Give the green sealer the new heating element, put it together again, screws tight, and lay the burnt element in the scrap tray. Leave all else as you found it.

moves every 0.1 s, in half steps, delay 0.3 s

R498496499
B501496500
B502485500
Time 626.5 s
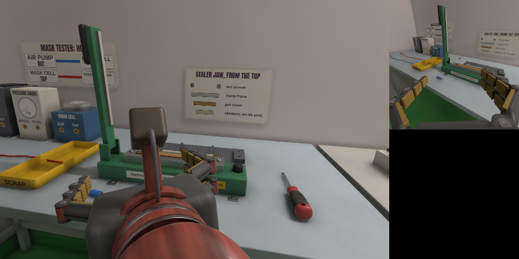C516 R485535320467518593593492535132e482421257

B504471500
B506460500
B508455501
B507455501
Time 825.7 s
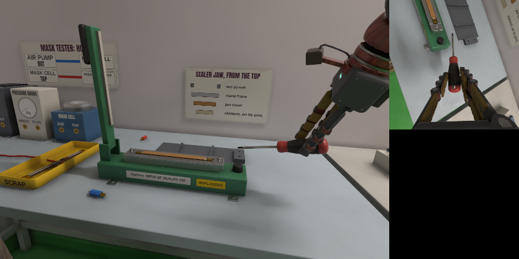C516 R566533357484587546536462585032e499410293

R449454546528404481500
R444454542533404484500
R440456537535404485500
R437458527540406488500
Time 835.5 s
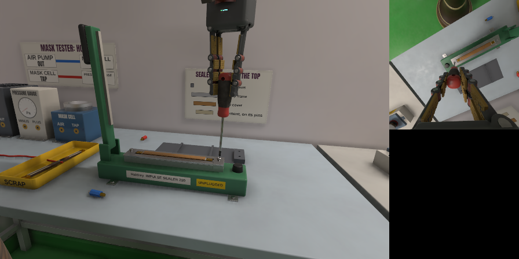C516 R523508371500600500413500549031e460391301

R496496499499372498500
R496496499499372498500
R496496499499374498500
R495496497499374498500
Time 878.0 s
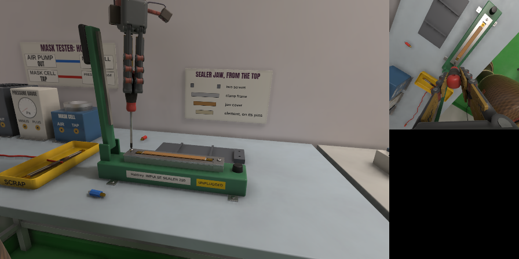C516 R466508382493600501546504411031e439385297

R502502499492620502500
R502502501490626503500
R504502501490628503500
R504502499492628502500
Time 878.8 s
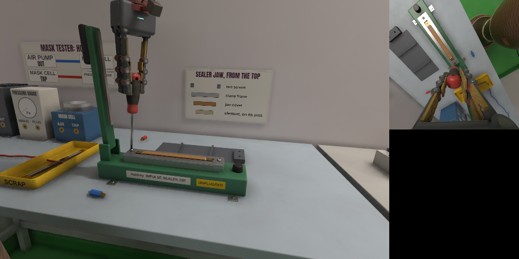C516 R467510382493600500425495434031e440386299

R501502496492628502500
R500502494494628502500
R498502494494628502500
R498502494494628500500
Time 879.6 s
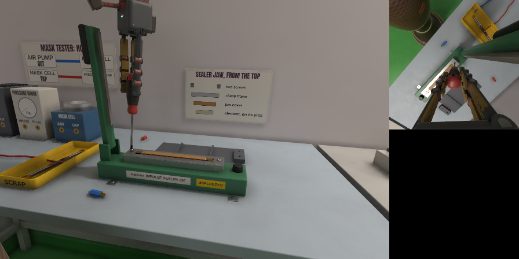C516 R468510381493600501452496588031e440385298

R495502497492628500500
R495502497492628500500
R496502499492628500500
R498500499494620500500
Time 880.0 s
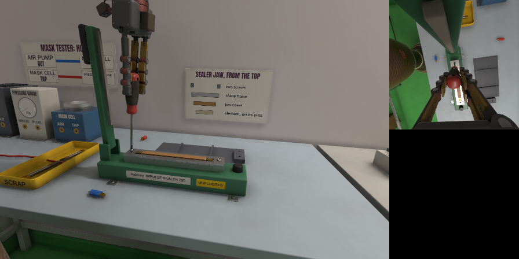C516 R467510381492600501539502592031e440385298

R499492498496580499500
R499486498500526500500
R501484498504458499500
R503490495508406498500
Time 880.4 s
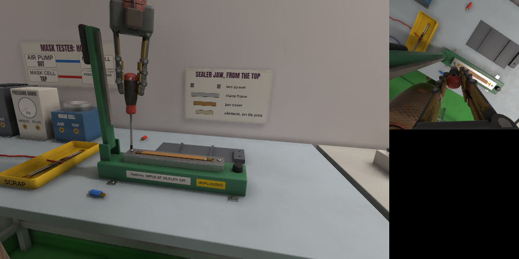C516 R466510381493600501595507532031e439384298

R503496495510378497500
R503498497510374497500
R502498499510374497500
R502498499510374497500
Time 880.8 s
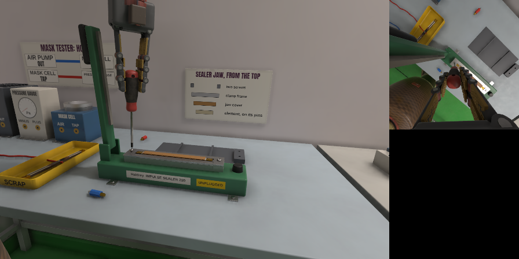C516 R467508381493600502577504564031e439384297

R502498499509374495500
R502496499509374495500
R500496500510372497500
R500496500508372498500
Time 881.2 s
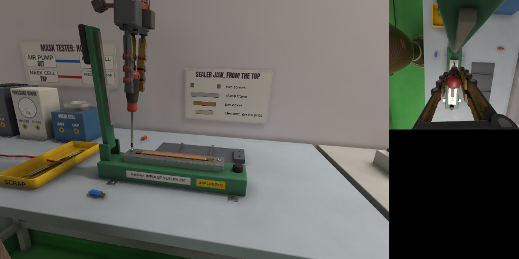C516 R467509381493600502498498600031e439384297

R501496502510374497500
R501496502510374497500
R498496501510374497500
R498496501510372497500
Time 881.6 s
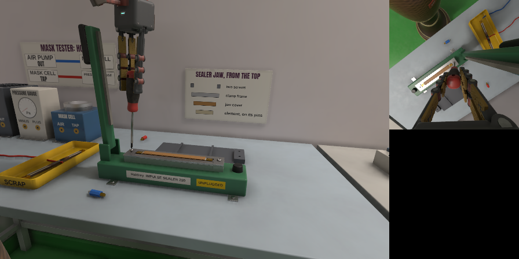C516 R468508381493600501421494561031e439384297

R496496501510372497500
R496498499510374497500
R495498497509374495500
R495496497509374495500
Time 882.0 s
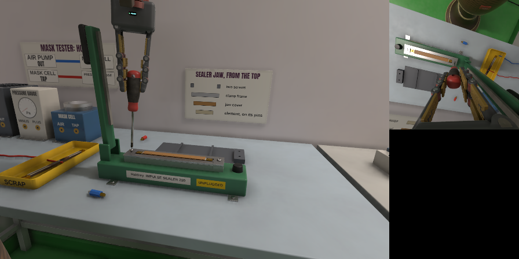C516 R468508382493600501403493475031e439385298

R495496497510374497500
R497496497510374497500
R497496497510372497500
R496498495508380498500
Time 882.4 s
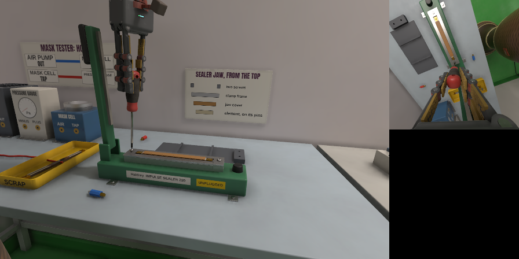C516 R467508382494600501458498409031e439385298

R497504497506422498500
R499510498502478499500
R501508498498544501500
R502502499494596502500
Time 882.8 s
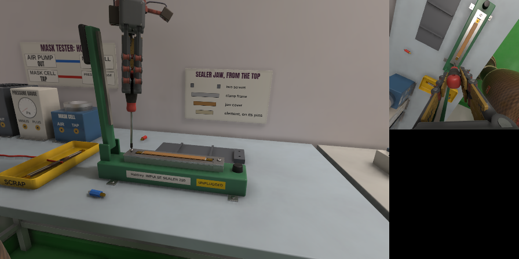C516 R466509382493600501541504409031e439385297

R502502499492622502500
R502502501490628503500
R504502499490628503500
R504502499492630502500
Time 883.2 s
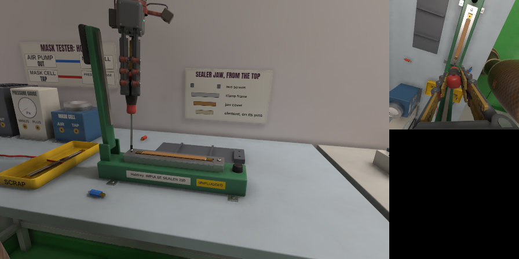C516 R467510382493600501504502400031e439385298

R503502497492630502500
R503502495492630502500
R501502496492628502500
R501502496492628502500
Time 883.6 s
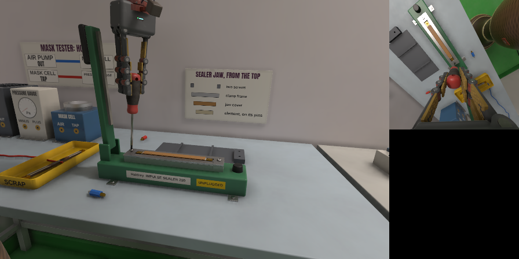C516 R467510382493600500425495434031e440386299

R501502496492628502500
R500502494494630502500
R498502494494630502500
R498502494494630500500
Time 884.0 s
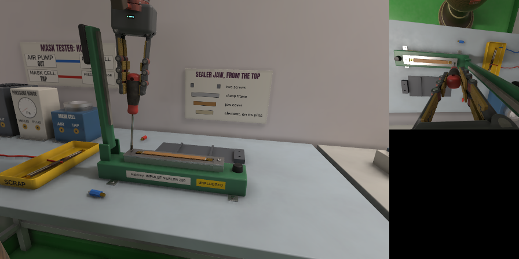C516 R468510382492600500402493517031e440385299

R499502496492628502500
R499502496492628502500
R497502497492630502500
R497502497492630500500
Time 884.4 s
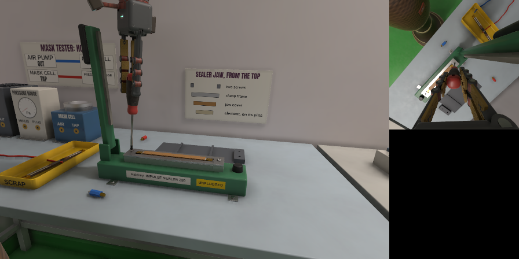C516 R468510381493600501453496588031e440385298

R495502497492628500500
R498502499492628500500
R498502499492630500500
R498502499494622500500
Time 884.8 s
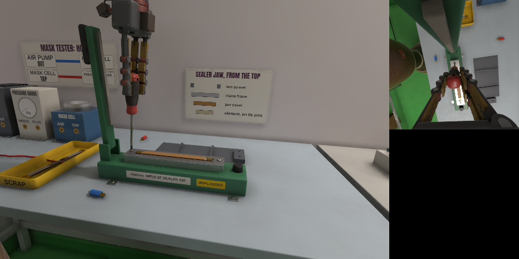C516 R467510381492600501539502592031e440385298

R498502499496580499500
hold
hold
hold
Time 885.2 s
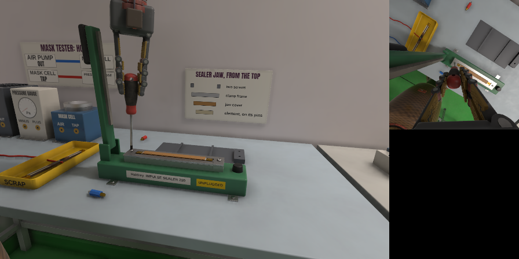C516 R466510381493600501595507532031e439384298

R501492498
R501484496501494498500
R501484496505452496500
R501490496508406498500
R503496495508380498500
